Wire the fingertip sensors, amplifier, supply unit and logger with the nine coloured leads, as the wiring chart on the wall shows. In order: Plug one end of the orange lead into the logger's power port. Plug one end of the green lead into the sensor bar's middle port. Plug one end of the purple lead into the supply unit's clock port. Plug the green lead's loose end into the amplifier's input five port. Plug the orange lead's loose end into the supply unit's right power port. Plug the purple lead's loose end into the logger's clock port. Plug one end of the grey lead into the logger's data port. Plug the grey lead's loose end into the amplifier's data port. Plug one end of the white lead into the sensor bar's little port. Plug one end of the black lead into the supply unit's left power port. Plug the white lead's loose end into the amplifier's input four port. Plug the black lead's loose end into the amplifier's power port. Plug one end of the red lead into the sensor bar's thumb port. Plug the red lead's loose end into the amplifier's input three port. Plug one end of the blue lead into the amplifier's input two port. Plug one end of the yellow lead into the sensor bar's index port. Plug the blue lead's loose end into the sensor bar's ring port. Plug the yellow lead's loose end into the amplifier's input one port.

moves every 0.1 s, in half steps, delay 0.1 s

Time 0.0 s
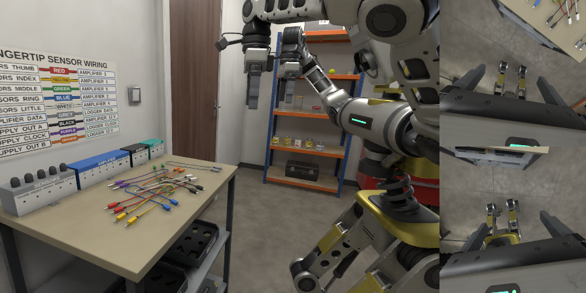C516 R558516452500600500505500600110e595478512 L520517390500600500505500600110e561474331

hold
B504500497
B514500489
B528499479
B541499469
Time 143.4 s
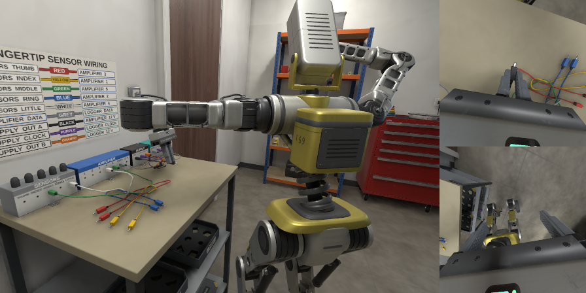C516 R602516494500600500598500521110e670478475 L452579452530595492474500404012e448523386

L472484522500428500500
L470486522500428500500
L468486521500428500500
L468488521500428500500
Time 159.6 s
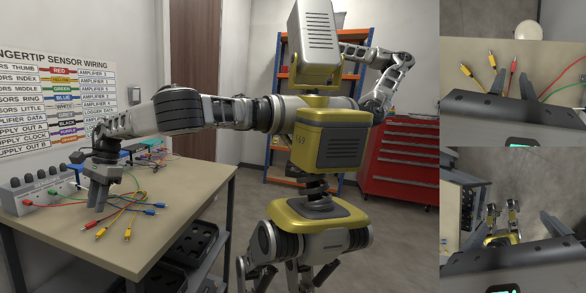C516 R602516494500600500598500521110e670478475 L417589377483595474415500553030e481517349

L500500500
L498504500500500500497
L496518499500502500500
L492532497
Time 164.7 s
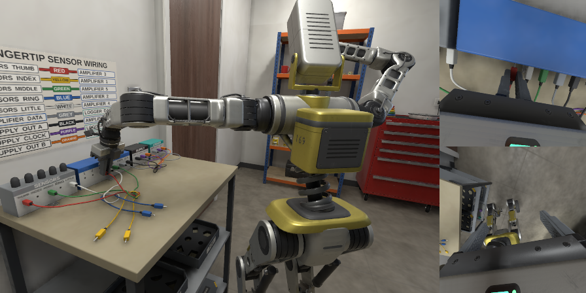C516 R603516494500600500598500521110e670478475 L389591444471595511536500593012e449521383

L485500504
L483500505
L479500507
L477500506
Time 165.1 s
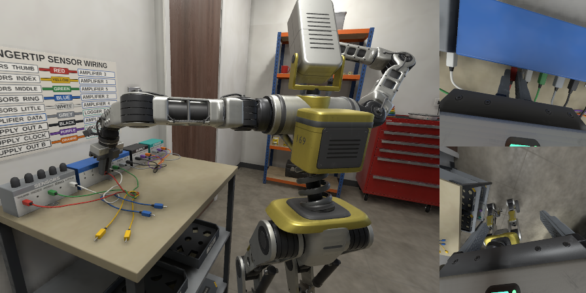C516 R603516494500600500598500521110e670478475 L388591444472596511536500593012e448521385

L481500505
hold
hold
L483500505
L489500502
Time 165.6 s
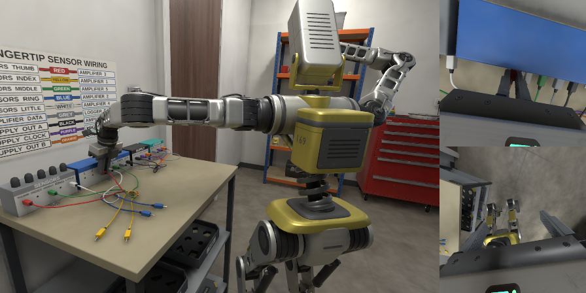C516 R603516494500600500598500521110e670478475 L387591444473596511536500593012e448522386

L498500500501500504510
L498500500501500504500
hold
hold
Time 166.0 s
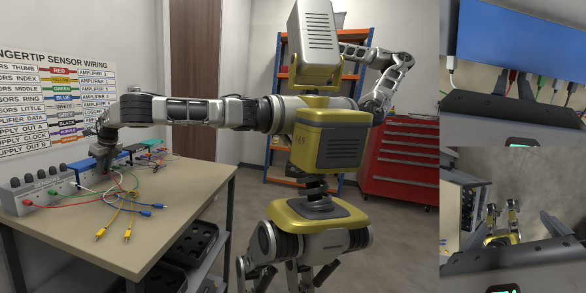C516 R602516494500600500598500521110e670478475 L387591444471595511536500593022e448521385

L502498498
L507484497
L511466496
L513456494500504500500
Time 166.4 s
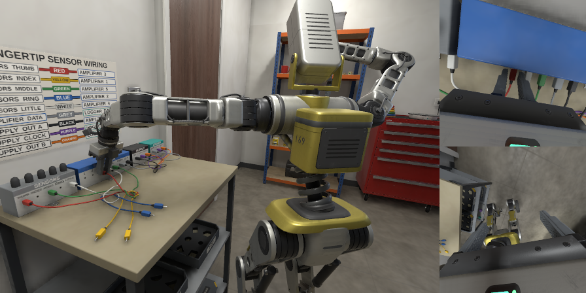C516 R602516494500600500598500521110e670478475 L387590444471595511536500593022e449521384

L517458493500512500500e512504474
L522460489500524500500e515504470
L529464486500534500500
L538472480500544500500
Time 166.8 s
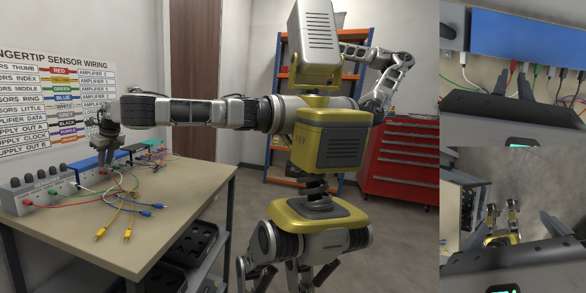C516 R602516494500600500598500521110e670478475 L391581442472595514545500590022e451521379

L545480473500554498500
L550490467500562498500
L554498466500566500503
L554502468500568500500
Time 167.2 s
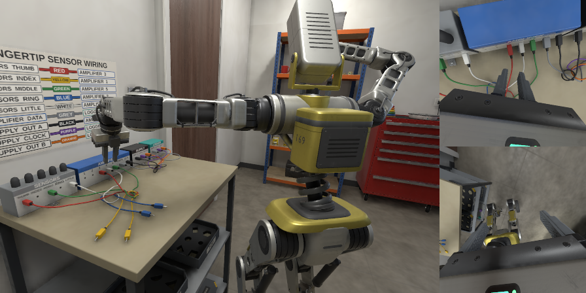C516 R602516494500600500598500521110e670478475 L400576437479595523575500566022e458520369

L550502467500570500500e532514465
L548504467500572498500e527516472
L548504467498572498500e524514476
L548502467498570500500e522510479
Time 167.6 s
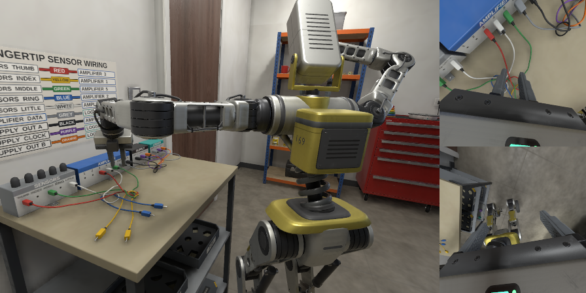C516 R602516494500600500598500521110e670479475 L411577430493595531598500521025e465522361

L548502467500570500503e519512483
L546504467500570500500
L546504467500570500500
L546502467500570500500
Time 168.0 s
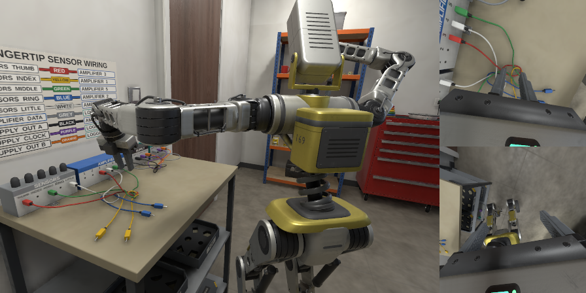C516 R602516494500600500598500521110e670478475 L421577423509595530595500470028e469524357

L546502465500570500500
L546502463498570500500
L549502459498570500503
L549504459500570500500e519504485
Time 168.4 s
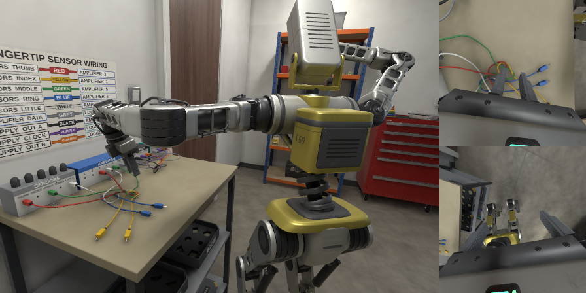C516 R602516494500600500598500521110e670478475 L431578415522595521568500426028e472524355

L551506458500570498500e521506485
L549514461500566498500
L544524465500558500500
L537534473500548500500
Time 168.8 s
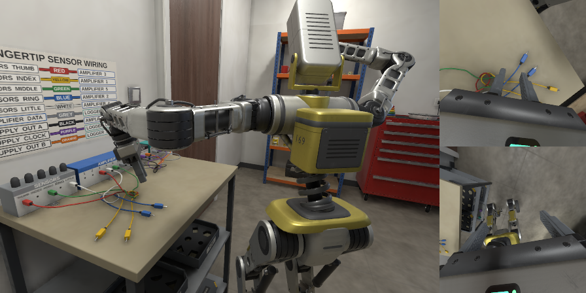C516 R602516494500600500598500521110e670478475 L442579406530595507523500403031e477525351

L529538482500540500500e507490497
L520536491500528500500e502480498
L513530496500516500500e498484502
L506518499
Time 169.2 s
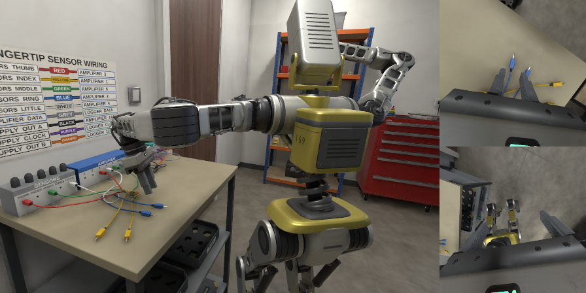C516 R602516494500600500598500521110e670478475 L449587402531595498493500400031e479523350

L502506500500502500500
L500500500
hold
L500502500500498500497
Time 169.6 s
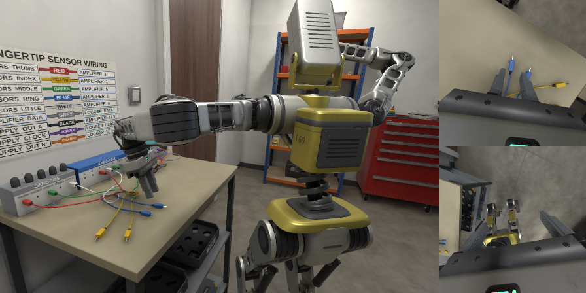C516 R602516494500600500598500521110e670478475 L449589402531595497490500401031e479522350

L504512501500492500500
L506524503500486500497
L508530503500486500500
L508530501500486500500
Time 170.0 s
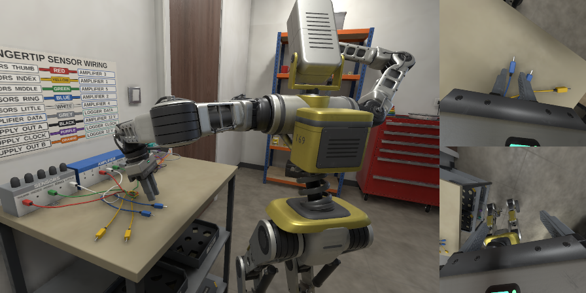C516 R602516494500600500598500521110e670478475 L450593402531595499497500400025e479523350

L510528502
L510524502
L506520501
L504516501
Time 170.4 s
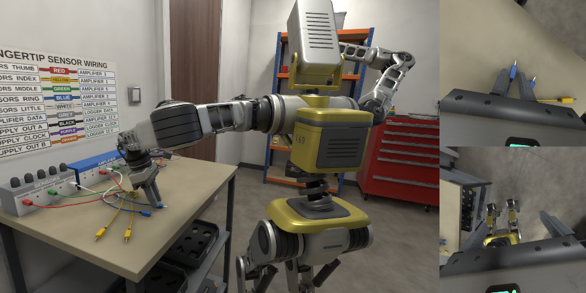C516 R602516494500600500598500521110e670478475 L452598403531595501501500400025e480524350

Le498494502
L502502500500500500475
hold
hold
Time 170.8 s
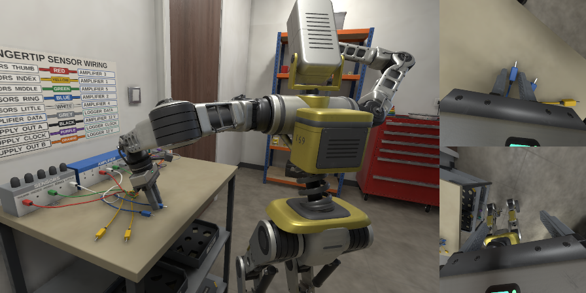C516 R602516494500600500598500521110e670478475 L453600403531595501501500400025e479524350

hold
hold
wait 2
L500480500
L500462500500498500500
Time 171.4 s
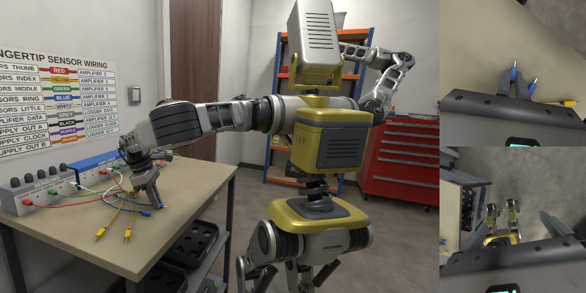C516 R602516494500600500598500521110e670478475 L453600403531595501501500400012e479523350

L498454500500490500500
L495456503500478500500
L491452509500466500500
L482448513500458500500
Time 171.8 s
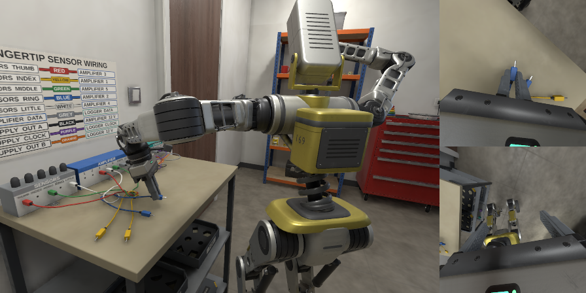C516 R602516494500600500598500521110e670478475 L452591403531595503509500400012e482521349

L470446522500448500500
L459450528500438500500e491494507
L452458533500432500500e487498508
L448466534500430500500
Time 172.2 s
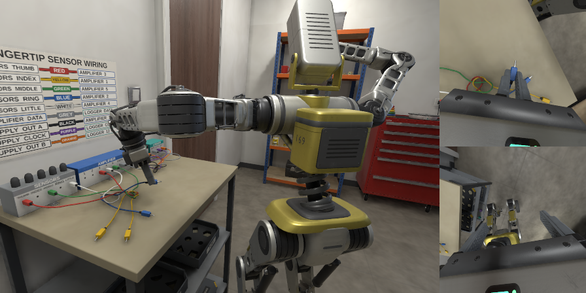C516 R602516494500600500598500521110e670478475 L446580407527595514546500411012e482518349

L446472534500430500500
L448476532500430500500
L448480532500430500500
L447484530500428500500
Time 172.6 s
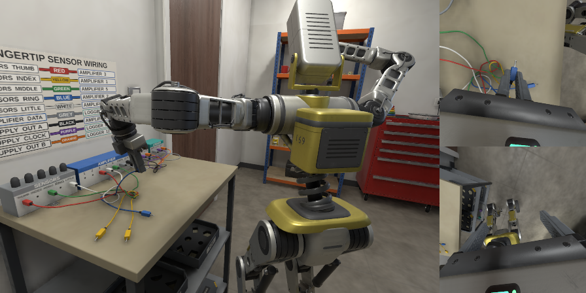C516 R602516494500600500598500521110e670478475 L435573414517595526584500445013e478516351

L445488530500428500500
L445492530500428500500
L444496532500430502500
L445502530500430502500
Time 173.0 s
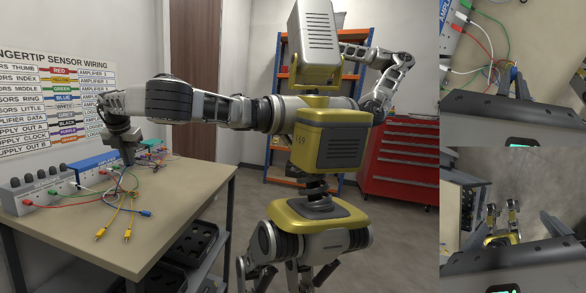C516 R602516494500600500598500521110e670478475 L423570421502595531600499495012e474512354

L445508530500428500500e472488526
L443514529502428500500
L443520529500430502500
L443526529500430502500
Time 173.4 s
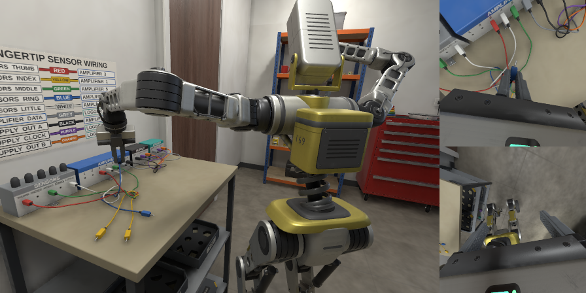C516 R602516494500600500598500521110e670478475 L411572427486595528589499546012e468509360

L447534526500434500500
L454542521500438500500
L466548513500448502500
L474550508500460502500
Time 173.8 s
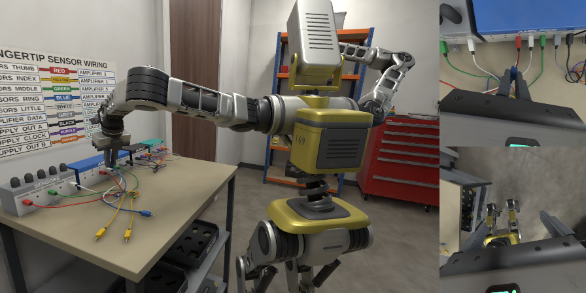C516 R602516494500600500598500521110e670478475 L400579433475595517557500582012e459508370

L475544506502472500500
L472534508500482500500
L470526509500492500500
L472518512
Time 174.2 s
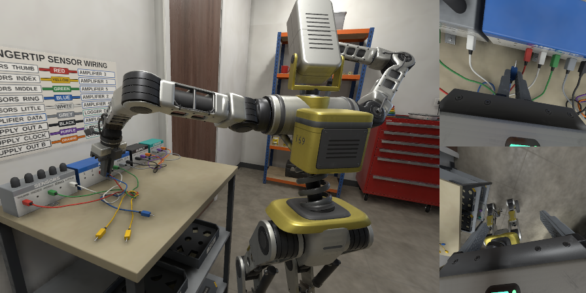C516 R602516494500600500598500521110e670478475 L394588435471595511537500593012e454510377

L483508507
hold
hold
hold
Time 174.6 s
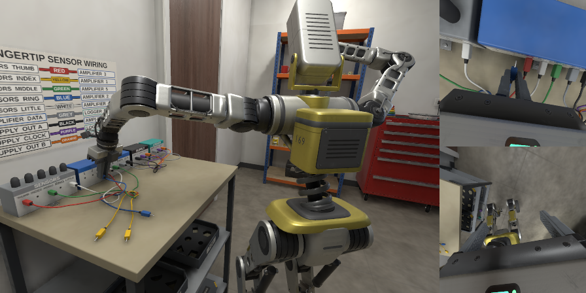C516 R602516494500600500598500521110e670478475 L390591436471595511536500593012e452513380

hold
L496500497497500493500
L495500495494500485500
L494500497493500481500
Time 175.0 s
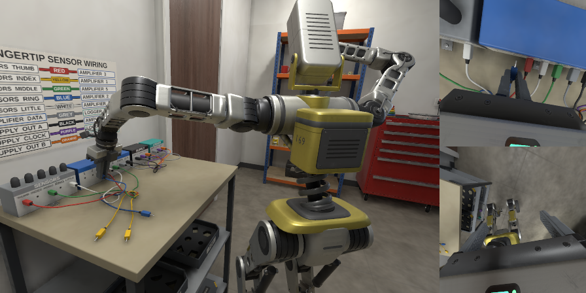C516 R602516494500600500598500521110e670478475 L390591436474596510536500593012e451513381

L492500497493500483500
L493500495493500483500
L492498497494500489500
L491500503497500495500
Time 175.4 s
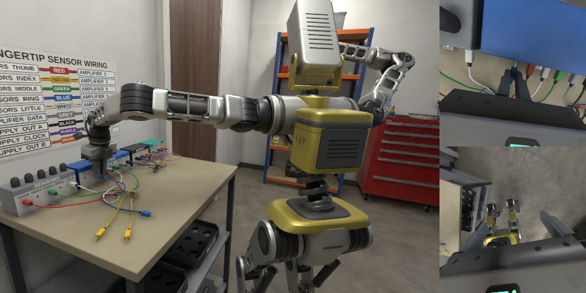C516 R602516494500600500598500521110e670478475 L389591435487599505536500593012e448516386

L489500504
L489500504
L489500502
L489500504
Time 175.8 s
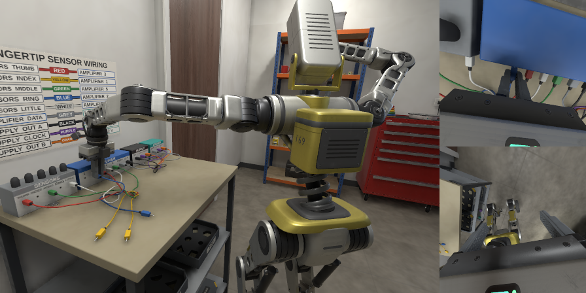C516 R602516494500600500598500521110e670478475 L387591436489599504536500593012e447518389

L487500504
L485500506
L485500506
L483500505
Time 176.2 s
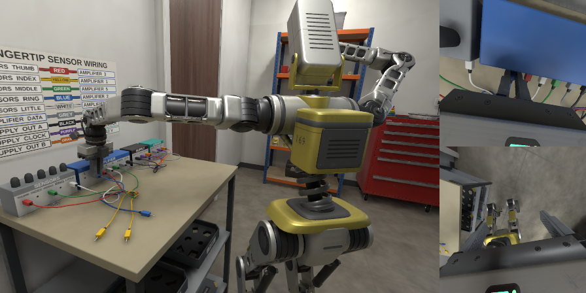C516 R603516494500600500598500521110e670478475 L385591436489599504536501593012e446519391

L479500507
L476500508
hold
L483500505
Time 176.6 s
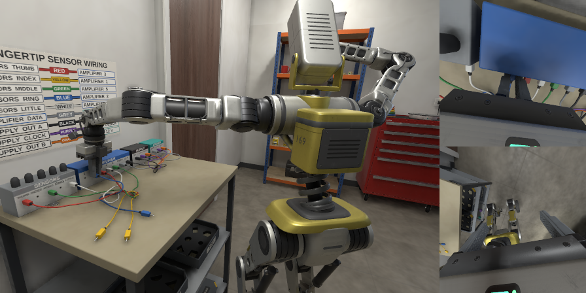C516 R603516494500600500598500521110e670478475 L384591437490599503536501593012e446520393

hold
hold
L489500502
L498500500503500507510
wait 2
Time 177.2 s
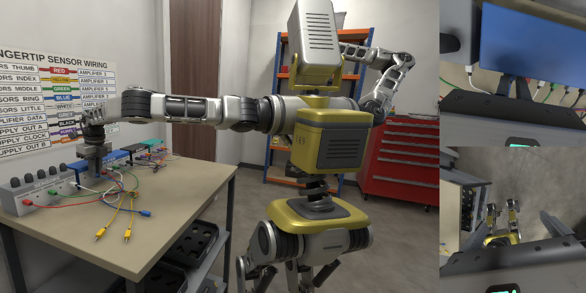C516 R602516494500600500598500521110e670478475 L384591437489599504536500593022e446520392

hold
L502498498
L502484498
L504466499
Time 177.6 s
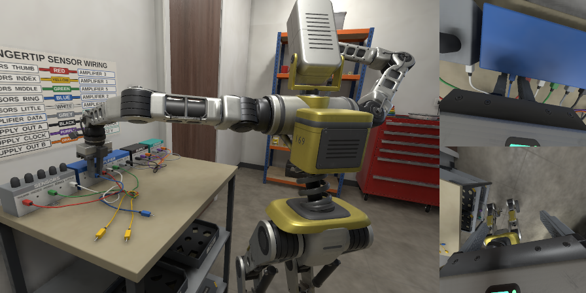C516 R602516494500600500598500521110e670478475 L384591437488599504536500593022e446519391

L507452495500494500500
L510448489500488500500
L518450479502480502500
L526458464502470502500e521480455
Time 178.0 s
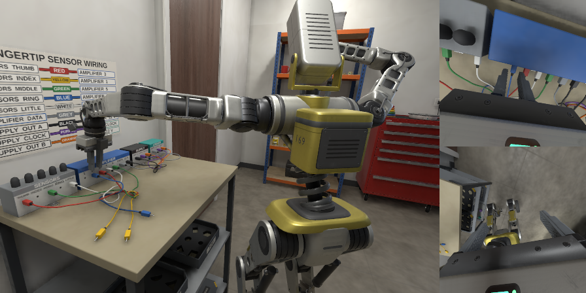C516 R602516494500600500598500521110e670478475 L385582435487599504532500595022e448517388

L535474445502458502500
L541492434501450504503
L544502426499442506500
L547504424499436506500
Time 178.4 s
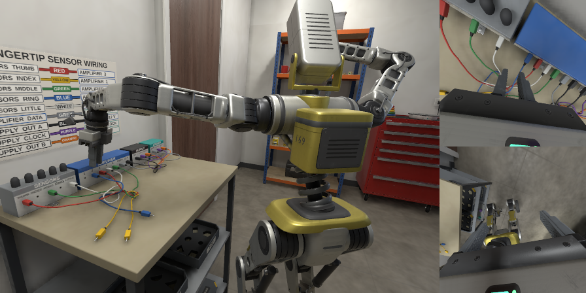C516 R602516494500600500598500521110e670478475 L392576425484599501504500600025e454511376

L547504424499432504500
L544504426497432504503
L542504428497432504500e538478468
L544504430497432506500e537480472
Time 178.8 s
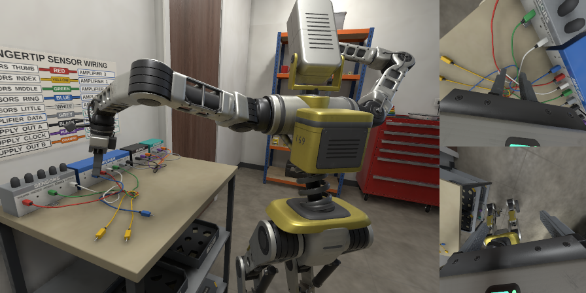C516 R602516494500600500598500521110e670478475 L402576409482598491457500590028e464504366

L544504430495432505500e536478475
L546504428493432503500
L548504427495432503500
L549506423495432503503
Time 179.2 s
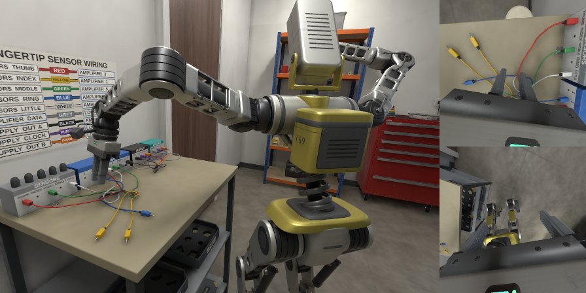C516 R602516494500600500598500521110e670478475 L412577393485597479418500558028e471499361

L549508425494438501500
L546516430494444499500
L536530441496454499500
L524542453496464499500
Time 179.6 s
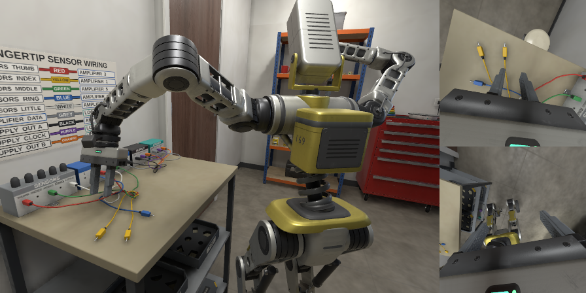C516 R602516494500600500598500521110e670478475 L422579377496596471401500515031e479495358

L511544469498476500500e493520495
L505538483498486500500
L501522492
L500508498500498500500
